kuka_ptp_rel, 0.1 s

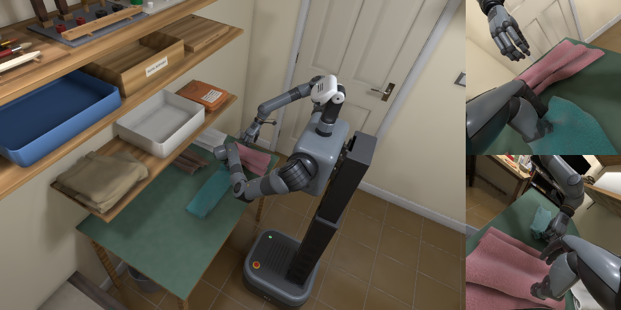R joints 45 84 -76 103 130 -35 -78, 461 -304 105, 2 5 -100, 27 96 5, 50, tips 17 13 124, 27 80 125, 6 80 125, -16 80 121. L joints 37 8 -53 69 57 -58 -43, 508 -107 34, 0 5 -100, -1 100 5, 4, tips 16 -25 124, 23 -45 123, 6 -46 124, -13 -47 121. Torso joints 749. Base. Camera -9 998 1365, 29 -64 -71, -88 -47 7

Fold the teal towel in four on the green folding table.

R: PTP_REL {A1 -0.05, A2 -0.08, A3 0.05, A4 -0.18, A5 0.10, A6 -0.10, A7 -0.13}
R: GRIP(50.3)
L: PTP_REL {A1 -0.73, A2 1.72, A3 0.99, A4 2.99, A5 0.76, A6 -0.96, A7 -0.14}
L: GRIP(0.0)
